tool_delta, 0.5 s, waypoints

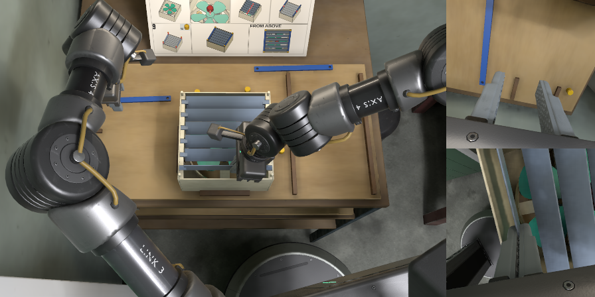R 40 907 257, -27 96 -5, 0 5 100, 1. L -214 848 395, 0 100 0, 1 0 -100, 37. Base. Camera 1045, 1 95 31, 100 -1 0

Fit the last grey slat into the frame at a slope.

R498500507520497505499 L500500500500500500499 B500500500
